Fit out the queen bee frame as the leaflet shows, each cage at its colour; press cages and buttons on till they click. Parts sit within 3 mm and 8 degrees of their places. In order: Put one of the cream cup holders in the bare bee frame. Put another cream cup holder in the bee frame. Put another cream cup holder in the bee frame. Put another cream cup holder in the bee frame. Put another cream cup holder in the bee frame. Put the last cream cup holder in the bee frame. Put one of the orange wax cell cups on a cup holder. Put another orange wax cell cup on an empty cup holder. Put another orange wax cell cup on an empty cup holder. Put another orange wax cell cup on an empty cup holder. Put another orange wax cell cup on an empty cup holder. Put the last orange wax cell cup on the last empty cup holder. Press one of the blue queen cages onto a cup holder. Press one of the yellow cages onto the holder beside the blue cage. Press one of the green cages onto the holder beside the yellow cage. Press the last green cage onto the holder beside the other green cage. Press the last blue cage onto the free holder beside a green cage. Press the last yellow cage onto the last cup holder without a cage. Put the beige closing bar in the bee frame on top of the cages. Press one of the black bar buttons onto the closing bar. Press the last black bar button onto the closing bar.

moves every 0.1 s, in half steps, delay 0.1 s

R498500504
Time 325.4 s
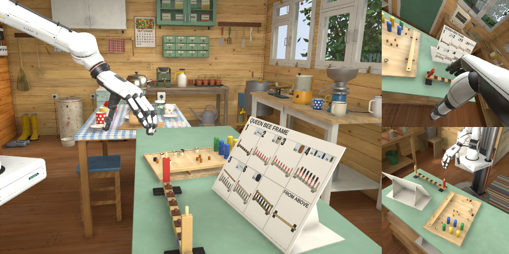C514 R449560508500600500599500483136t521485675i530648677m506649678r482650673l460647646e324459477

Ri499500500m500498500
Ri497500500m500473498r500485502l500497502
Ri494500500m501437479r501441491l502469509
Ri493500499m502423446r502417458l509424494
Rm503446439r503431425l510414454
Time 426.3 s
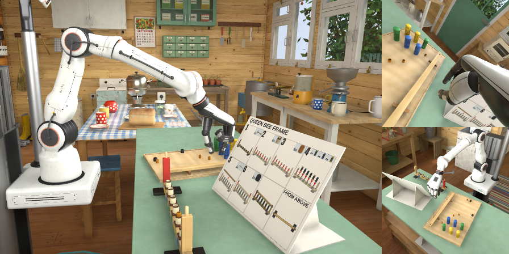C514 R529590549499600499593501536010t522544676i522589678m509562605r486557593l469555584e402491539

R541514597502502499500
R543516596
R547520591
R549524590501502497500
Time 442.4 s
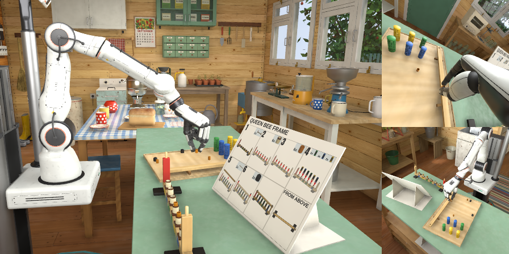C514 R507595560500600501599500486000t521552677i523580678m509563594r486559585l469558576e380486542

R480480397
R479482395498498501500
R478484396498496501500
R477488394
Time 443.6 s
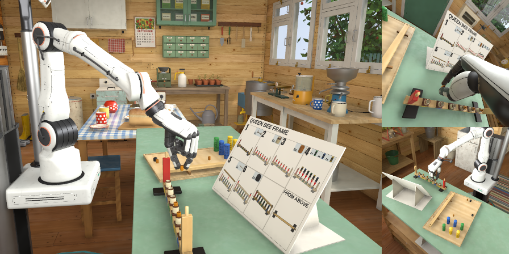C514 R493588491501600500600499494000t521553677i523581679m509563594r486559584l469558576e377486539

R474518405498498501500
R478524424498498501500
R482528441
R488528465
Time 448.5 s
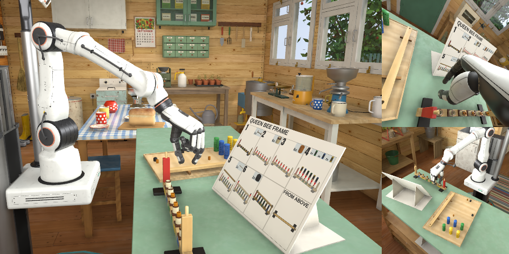C514 R501589516500600499599500486011t521544677i522589678m509563604r486557593l470555584e373486541

R528502605502506499500
R527506603502506499500
R526508606502506499500
R526510606502506499500
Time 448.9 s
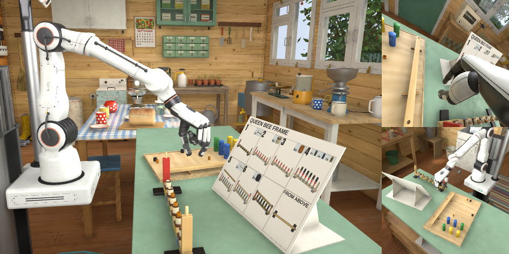C514 R507590539499600499598500481010t521544677i522589678m509562605r486557594l470556585e378486541

R525510605503506498500
R524514603503506498500
R524518603502506499500
R525520605502506499500
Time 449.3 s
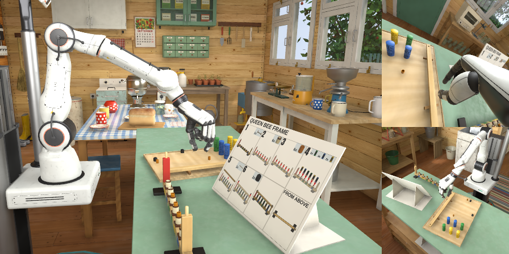C514 R513593561500600499597500476010t521544677i522589678m509562605r486557594l470556585e387487545

R526522602502506499500
R524526596502506499500
R521530591502504499500
R516532575502504499500
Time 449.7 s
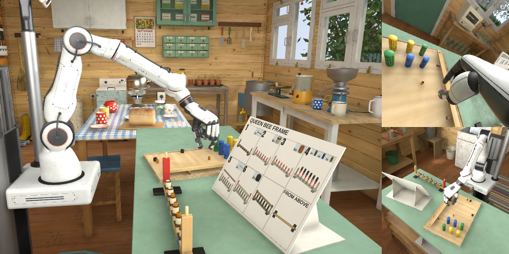C514 R519598582500600500596500471010t521544677i522589678m509562605r486557594l470556585e399491552

R512532556
R507528534
R502524515
R499514506
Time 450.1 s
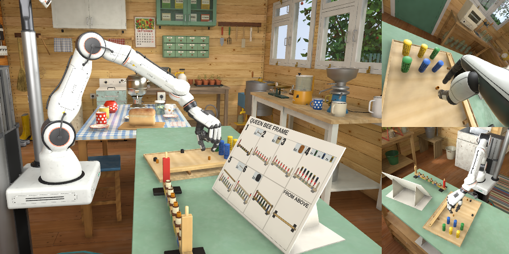C514 R521604593500600500595500470010t521544677i522589678m509562605r486557594l470556585e405494557

hold
R498500501500502500500
R498500501
hold
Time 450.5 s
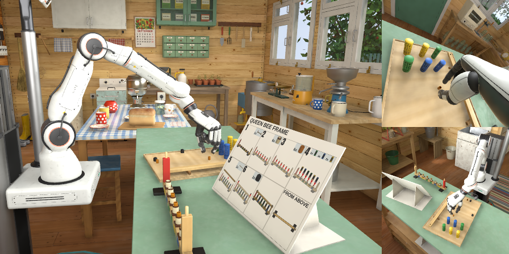C514 R522606593500600500595500469010t521544677i522589678m509562605r486557594l470556585e406494557

hold
R501514502
R504526500500498500500
R503530498
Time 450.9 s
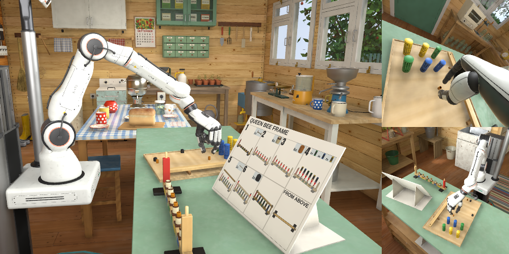C514 R522608593500600500595500470010t521544677i522589678m509562605r486557594l470556585e407495558

R500526500
R498520501
R498514501
hold
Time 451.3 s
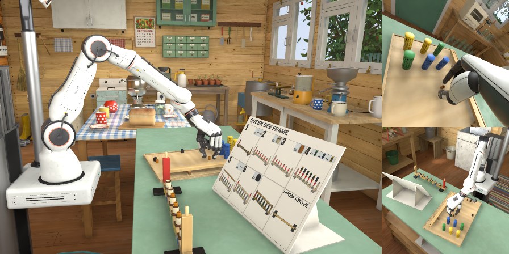C514 R523613593500600500595500470010t521544677i522589678m509562605r486557594l470556585e409496559

hold
R498500501t501504499i500498500
Rt500506499i500496500
R497498502t500506500
R497498502i500495500
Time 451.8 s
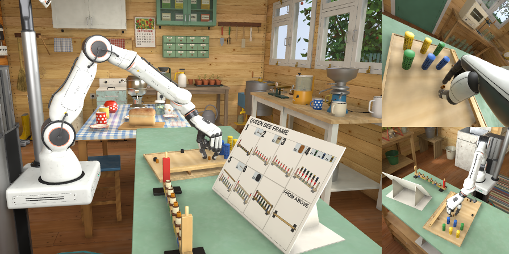C514 R523613593500600500595500470005t521548676i522587678m509562605r486557594l470556585e409496559

Rt500503500i500496500
Rt500504500i500495500
R498500501499502498500t500505500i501495500
Rt500500499i500499500
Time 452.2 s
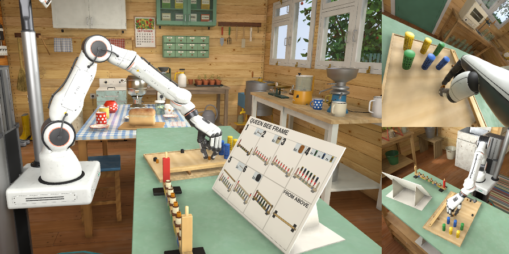C514 R523613593500600500595500470000t521551677i522582678m509562605r486557594l470556585e409496559

Rt500503498i500496498m500500498r500500499l500500498
Rt501504498i501495498m500499495r500500496l500500496
Rt501505499
R497498502t500505499m500500495r500500496l501501496
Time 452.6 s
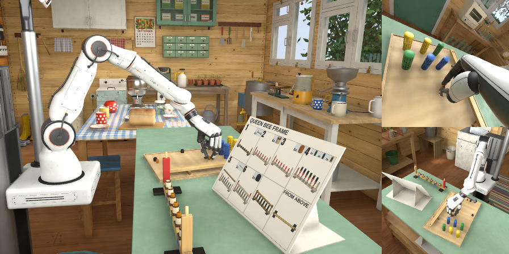C514 R523613593500600500595500469000t522551676i523580678m509561602r486557591l470556582e409496559

R497486499m500500495r500500496l501501496
R495474496r500501496
R490460480500496500500m500501496l500501497
R484454463500492500500r499502498
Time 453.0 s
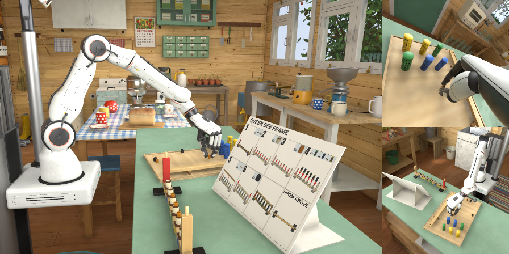C514 R522609592500600500595500470000t521552676i523581678m509561597r486557586l470557578e406494557

R477452437500490500500
R471454419501488502500
R468460411501486502500
R470466406500486500500
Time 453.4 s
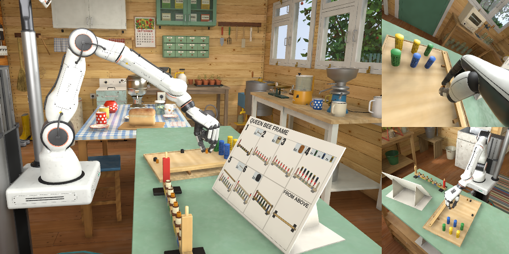C514 R517599577500600500598500478000t521552676i523581678m509563595r486559585l469558576e394489548

R469472401498486501500
R470476403498486501500
R469478401498488501500
R468480400498488501500
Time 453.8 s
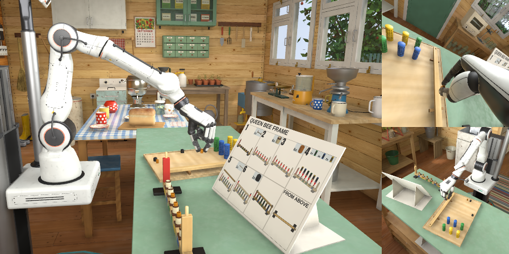C514 R511593556500600500599500489000t521552676i523581678m509563595r486559585l469558576e382486542

R468484400498488501500
R468488400498490501500
R467488398498490501500
R465490399498490501500
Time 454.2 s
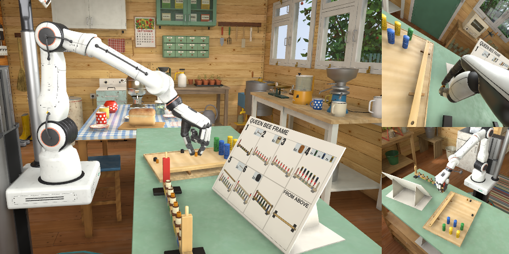C514 R505590533500600500600500497000t521552676i523581678m509563595r486559585l469558576e375486541

R465494402498492501500
R463498403498492501500
R459500403498492501500
R457504404497494502500
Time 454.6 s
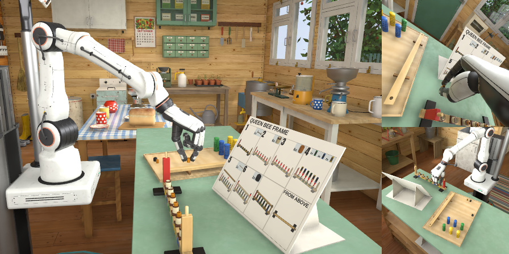C514 R498589511501600501600499504000t521552676i523581678m509563595r486559585l469558576e374486540

R455510408497494502500
R456518414t501505499i500496499r500501499
R462524432499496503500
R468528449
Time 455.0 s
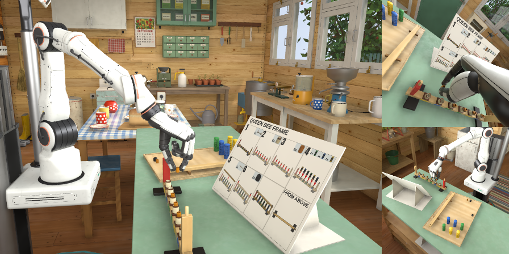C514 R489591491501600500600499507000t522552676i523581678m509563595r486559584l469558576e377486538

R479528471
R490524487
R496514498
R497506502
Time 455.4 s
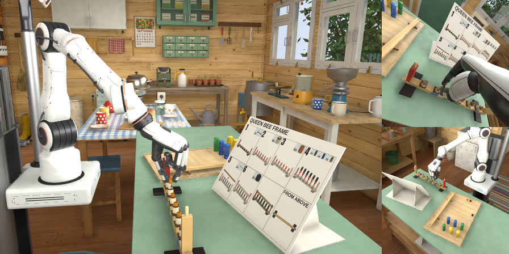C514 R486597485500600500600500508000t522552676i523581678m509563595r486559584l469558576e380486535

R497502502
hold
hold
hold
R498506504
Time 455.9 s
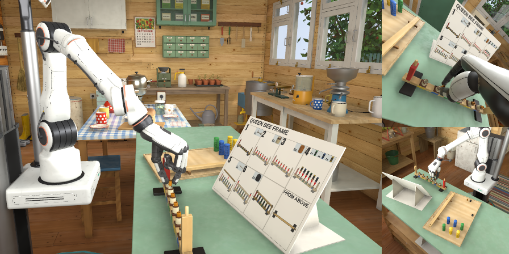C514 R486597485500600500600500508000t522552676i523581678m509563595r486559584l469558576e380486535

R498512504500498500500
R498514504
R498512501
R498510501
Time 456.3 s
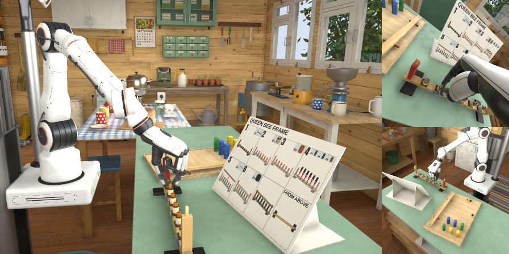C514 R486600486499600500600501509000t522552676i523581678m509563595r486559584l469558576e381487534

R498506501
R497502502
hold
hold
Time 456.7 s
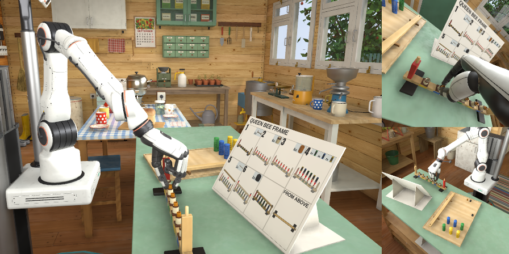C514 R486601486500600500600500509000t522552676i523581678m509563595r486559584l469558576e381487534

Rt500503499i500496499
Rt500501500i500499500
Rt500499500i500501500
Rt500499500i500501500
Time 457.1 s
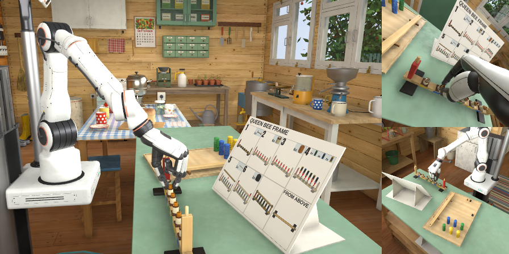C514 R486601486500600500600500509000t522552677i522582679m509563595r486559584l469558576e381487534

Rt500498500i500502500
R498498501t500497500i499503500
R498486501t500494500i499507500m500500502r500499502l500499501
R498470504m500500503r500499503l500499502
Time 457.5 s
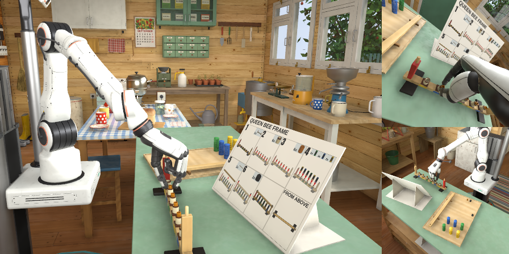C514 R486600486500600500600500509004t522548677i522585678m509563595r486559584l469558576e381487535

R497448507t500496500m500500503l500500504
R495434515500496500500m500500503r500500503l500500504
R492426533500490500500m500500503r500500503l500500504
R489426554500484500500m499500503r500500503
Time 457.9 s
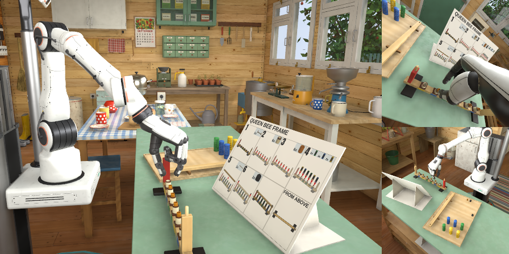C514 R485587489500600500599500512010t521544676i522589679m509563599r486558589l469557581e375486540

R485438575500478500500m499500503r500500503l501500502
R481452590501476502500m500500503r500500503
R480472600501472502500m500500503l501499501
R479486603503470501500m500500503r500499502l501499501
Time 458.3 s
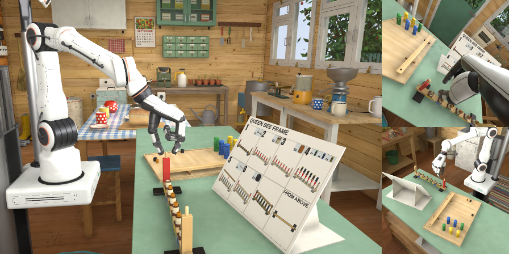C514 R481576507501600498596500530010t521544676i522590679m509562603r486558592l469557583e364487546

R477498606504470502500
R477506606504472502500l500499501
R478514605503472501500
R477518604503470501500
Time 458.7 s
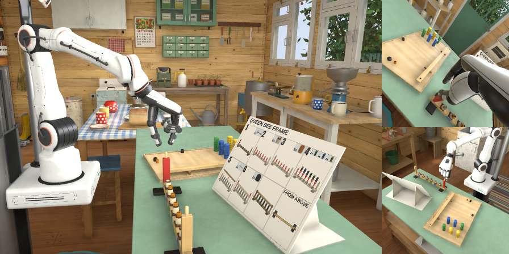C514 R477577529500600498587501549010t521544677i522590679m509562605r486557593l469555584e356488548

R476524602503472501500
R475530603504472500500
R475536603504472500500
R474540599503474501500
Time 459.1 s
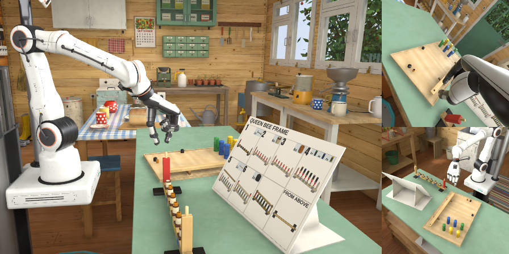C514 R472583551500600499575501567010t521544677i522590679m509562605r486557593l469555585e352488545

R475544596503474501500
R474548594504476500500
R475554589504478500500
R478556578503480498500
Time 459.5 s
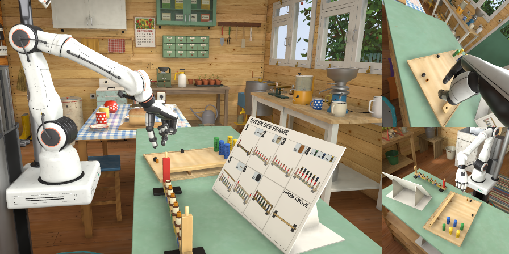C514 R467593570499600499562501579010t521544677i522590679m509562605r486557593l469555585e355488541

R481554561503484498500
R484550543504488500500
R490538525
R493528511502498499500
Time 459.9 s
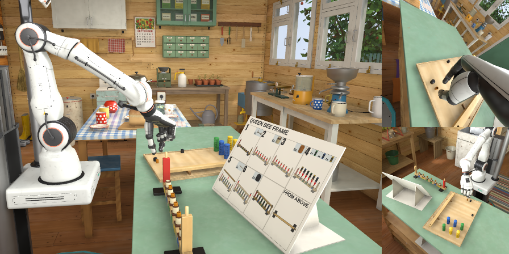C514 R464603580500600500554501584010t521544677i522590679m509562605r486557593l469555585e361487540

R496518505
hold
R497502502
hold
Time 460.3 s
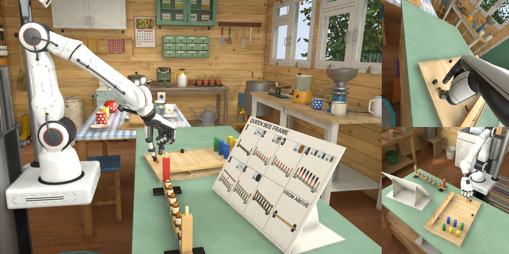C514 R464605580500600500554500584010t521544677i522590679m509562605r486557593l469555585e363487540

hold
hold
R499514503
R499528503
R498532504
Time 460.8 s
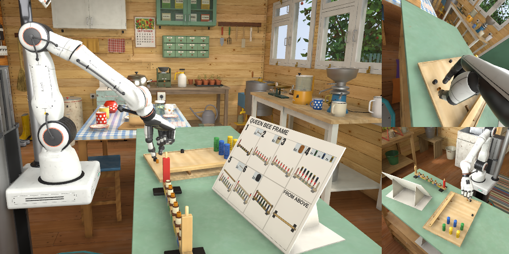C514 R464607580500600500554500584010t521544677i522590679m509562605r486557593l469555585e365486540

R497526502500500500500
R497520502
R498514501
R498506501
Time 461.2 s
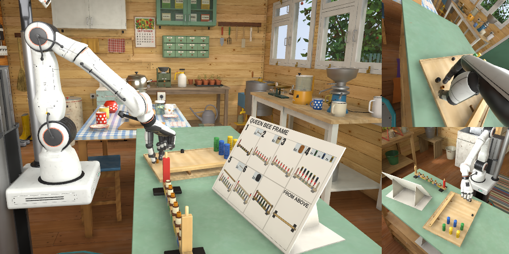C514 R464613581499600500554500584010t521544677i522590679m509562605r486557593l469555585e369486540

hold
hold
R498500501500500500500t500505500i501494500
hold
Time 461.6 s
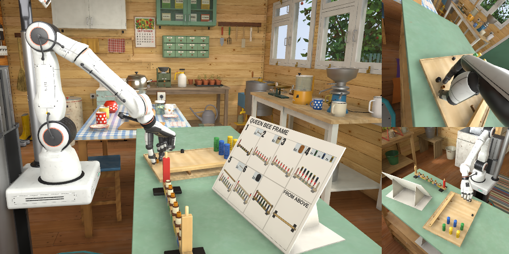C514 R464613581500600500554500584009t522545677i522589679m509562605r486557593l469555585e369486540

Ri501493499
Rt500504500i500493500
Rt500504500
Ri500495500
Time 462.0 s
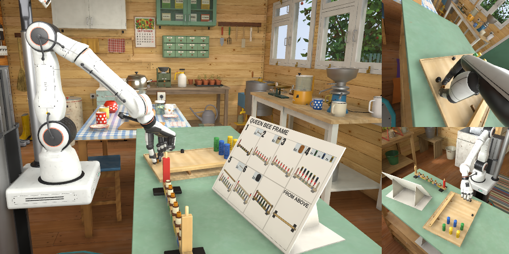C514 R464613581500600501554500584000t522550677i523581679m509562605r486557593l469555585e369486540

Rt500501500i501496499
Rt500504498i501493497m500499497r500500497l501501497
R498500501500502500500t500505498i501494498m500500495r500500496l501501496
Rt500508498i501494498r500500496
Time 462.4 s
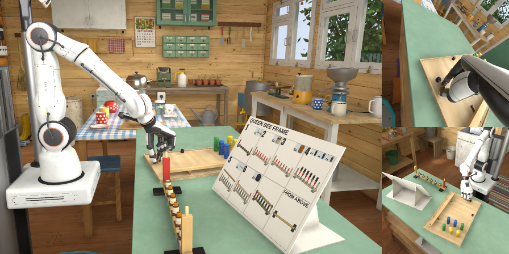C514 R464613581500600501554500584000t521550676i523578678m509562602r486557591l470556582e369486540

Rt500507499m500500495r500500496l501501496
R497498502m500500496r500500496
R497486502m500500496r500501496l500501497
R499472498
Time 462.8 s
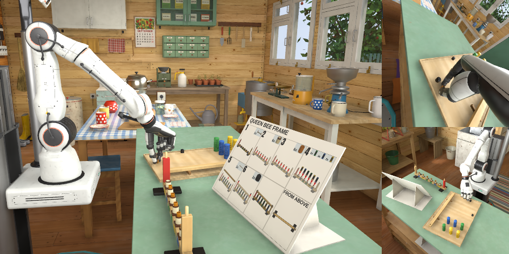C514 R464612581500600501554500584000t521551677i523579678m509562597r486557586l470557578e367486540

R503456486t501506498m500500497r499502498l500501498
R505444471500502500500
R510434451
R513430433498504501500
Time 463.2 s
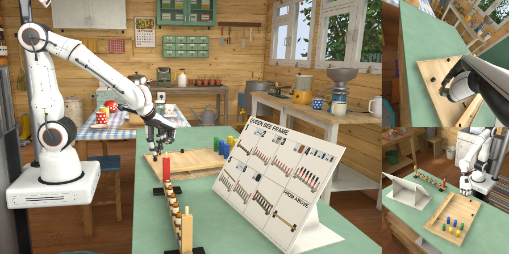C514 R466600574501600501555499583000t522551677i523579678m509563594r486559584l469558576e360487540

R517434421
R518442416498504501500
R519446410497504502500
R519448406497504502500
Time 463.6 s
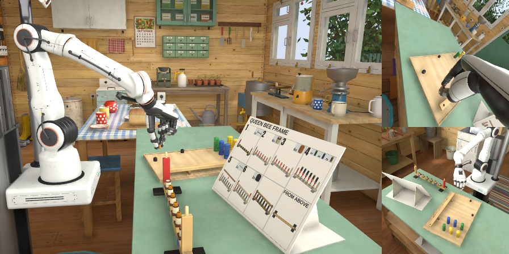C514 R470587556501600501558498582000t522551677i523579678m509563594r486559584l469558576e358487544

R520454403498504504500
R519460401498504504500
R520464403497504502500
R520468400497504502500
